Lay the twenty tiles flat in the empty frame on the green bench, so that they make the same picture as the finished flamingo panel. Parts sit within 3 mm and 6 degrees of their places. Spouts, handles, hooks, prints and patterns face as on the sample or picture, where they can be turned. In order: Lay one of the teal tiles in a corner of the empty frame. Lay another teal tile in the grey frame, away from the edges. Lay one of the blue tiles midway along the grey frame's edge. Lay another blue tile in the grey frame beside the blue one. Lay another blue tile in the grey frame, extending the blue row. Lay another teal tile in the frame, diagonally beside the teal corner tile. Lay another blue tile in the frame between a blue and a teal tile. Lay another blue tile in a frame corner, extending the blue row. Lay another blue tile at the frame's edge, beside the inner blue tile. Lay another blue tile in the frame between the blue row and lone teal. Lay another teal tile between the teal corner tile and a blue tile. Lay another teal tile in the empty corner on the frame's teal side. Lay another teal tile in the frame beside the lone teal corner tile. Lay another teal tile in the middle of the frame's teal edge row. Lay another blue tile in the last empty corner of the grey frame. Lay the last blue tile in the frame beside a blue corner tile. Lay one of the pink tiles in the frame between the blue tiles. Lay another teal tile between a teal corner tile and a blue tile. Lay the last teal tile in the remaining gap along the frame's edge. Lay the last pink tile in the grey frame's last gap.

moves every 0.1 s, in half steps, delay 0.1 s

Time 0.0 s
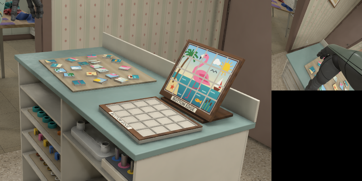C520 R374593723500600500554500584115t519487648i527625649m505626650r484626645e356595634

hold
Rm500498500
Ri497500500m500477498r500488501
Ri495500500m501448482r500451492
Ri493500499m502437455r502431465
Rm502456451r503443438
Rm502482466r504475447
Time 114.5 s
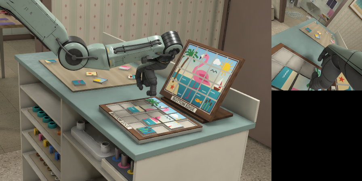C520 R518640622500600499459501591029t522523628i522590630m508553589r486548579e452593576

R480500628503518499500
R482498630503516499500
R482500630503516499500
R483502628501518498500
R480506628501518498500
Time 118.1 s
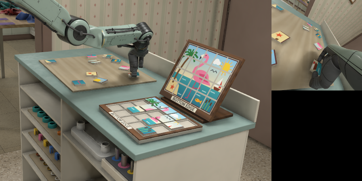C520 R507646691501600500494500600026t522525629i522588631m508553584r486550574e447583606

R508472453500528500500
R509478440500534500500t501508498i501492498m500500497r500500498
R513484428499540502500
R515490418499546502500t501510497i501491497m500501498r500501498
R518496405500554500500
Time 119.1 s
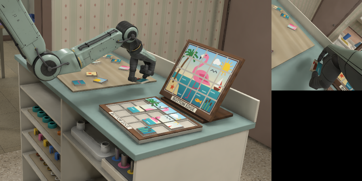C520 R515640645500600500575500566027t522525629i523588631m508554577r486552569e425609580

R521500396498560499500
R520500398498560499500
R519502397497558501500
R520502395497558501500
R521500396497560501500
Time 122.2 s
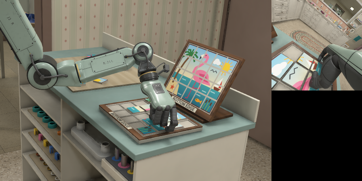C520 R532649556500600500550500413027t522525629i523588631m508554577r486552568e430609565

Rt500503499i500497499
Rt500499500i500501500m500500501r500500501
Rm500500501r500500501
R498504499t500498500i500501500
Ri500502500
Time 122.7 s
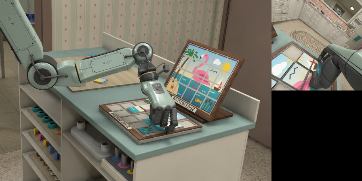C520 R532649556500600500550500413027t522525629i522588631m508554577r486552569e430609565

Rt500498501
R500498500t500498501
R499490502t500497501
R499480502
R497472505500498500500t499500500m500499505r500498505
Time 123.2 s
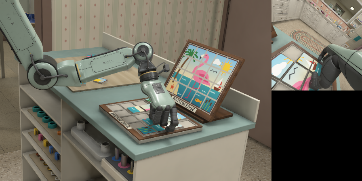C520 R532649556500600500550500413031t522522629i522590631m508554577r486552569e430609565

R489470522500494500500m500500507r500499506
R479472541500490500500i500499500m500500507r500499507
R466478568500484500500m500500507r500499506
R453484589500478500500m500499505r500498504
R447492601500474500500m500499504r500499503
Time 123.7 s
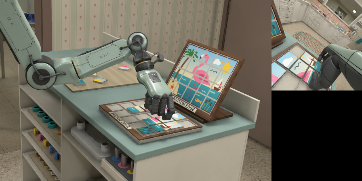C520 R527642565500600500556500417030t522522629i522590631m508553586r486550577e427610567

R444498607501474503500
R443500608501474503500
R445500609502472501500
R443502608502472501500
R443500608502474501500
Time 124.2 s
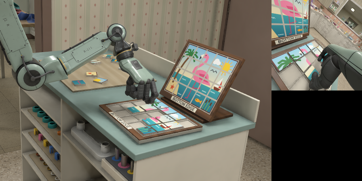C520 R510640597500600500577500436029t521522629i522589631m508552590r486549580e413614573

R443500608502474501500
R444500611502472501500
R444502611502472501500
R445500609502474501500
R444500611502472501500
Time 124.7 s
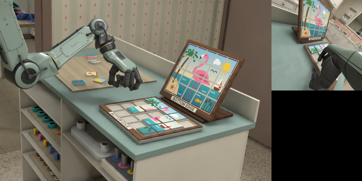C520 R494640626501600500590499457029t521522629i522589631m508552590r486549580e408614579

R444500611502472501500
R444500611502472501500
R444500611502474501500
R445500609502474501500
R445502609502472501500
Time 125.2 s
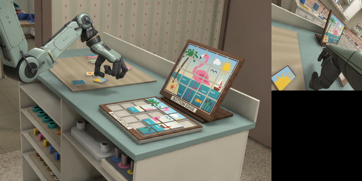C520 R480640653501600500598499479029t521522629i522589631m508552590r486549580e406612587

R445502609502472501500
R446506608502474501500
R449510603502474501500
R452514595502476501500
R461514575502482501500
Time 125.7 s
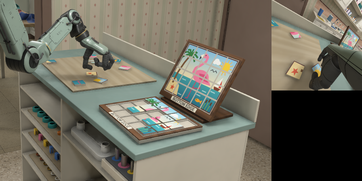C520 R464642685501600499600500506029t521522629i522589631m508552590r486549580e403607603

R472514553502486501500
R486512531
R493508515502496501500
hold
hold
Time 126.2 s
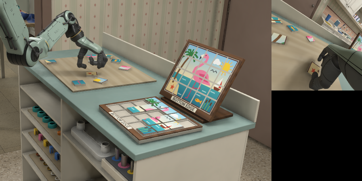C520 R458645696500600499599500515029t521522629i522589631m508552590r486549580e403605607

hold
hold
R500502500e499492497
Re499484497
Re499478495
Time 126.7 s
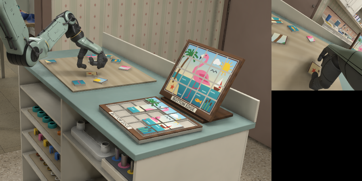C520 R458645696500600500599500515029t521522629i522589631m508552590r486549580e403603606

Re499476495
Re499470495
Re499466495
Re499464495
Re499464495
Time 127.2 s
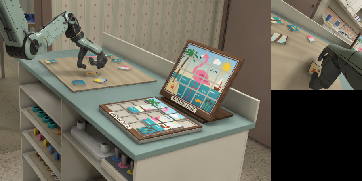C520 R458646696500600500599500515029t521522629i522589631m508552590r486549580e402594605

Re499462497
Re499462497
Re499466497
Re501472498
R500498500e501480498
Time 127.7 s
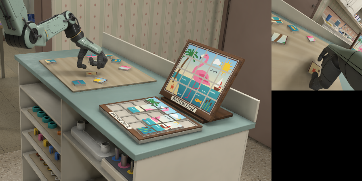C520 R458646696500600500599500515029t521522629i522589631m508552590r486549580e402585605

Re500486500
hold
hold
R501500498
R501508498
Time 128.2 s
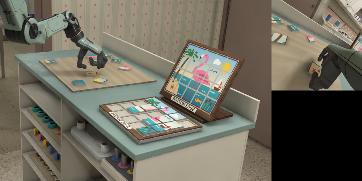C520 R458646696500600500599500515029t521522629i522589631m508552590r486549580e402583605

R500518500
R500522500
R500522500
R500518500
R500512500
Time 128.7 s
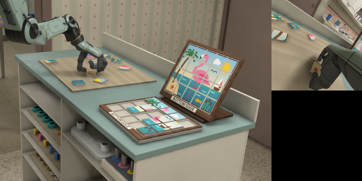C520 R458651695500600500599500515029t521522629i522589631m508552590r486549580e403583605

hold
hold
hold
R498500499t501503500i500496500
Rt501505500i500495500
Ri500495500
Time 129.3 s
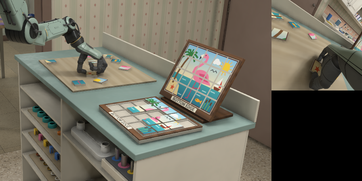C520 R458652696500600500599500515027t522524629i522588631m508552590r486549580e402583605

Rt500501500i500498499
Rt500502499i501496498m500500497r500500498
Rt500504498i501494498r500500496
R500496500i501495499m500500496
R500490500t500505498m500500497r500500497
R501480498i501493498m500500497r500501497
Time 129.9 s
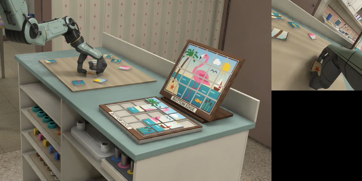C520 R458651695500600500599500515026t522525629i522587631m508552585r486549576e402583605

R502470492503496499500t500505498m500500497
R507464476502488501500
R515464453500476500500t500507498i501491497m500501497r500500498
R521468435500464500500
R525480421500456500500t500508498i501490497m500501498r500501498
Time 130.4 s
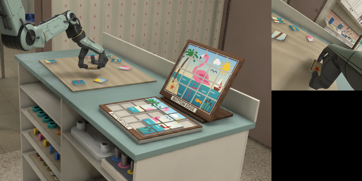C520 R460643689500600501596500528026t522525629i522587631m508553581r486550572e402587597

R528486416500454500500
R527492418500454500500t500509497i502489496m500500498r500501498
R525498421500456500500
R524502423500458500500t500511497i502488496m500500498r500501498
R525500424498458499500
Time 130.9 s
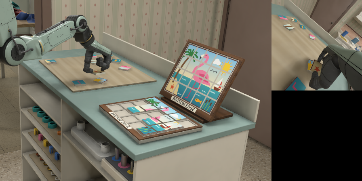C520 R468640664499600501573500569027t522525629i522587631m508553578r486551570e398594572

R525500424498456499500m500501498r500500498
R524502426500456500500
R524502423499458502500
R525500424497458501500
R526500422498456499500
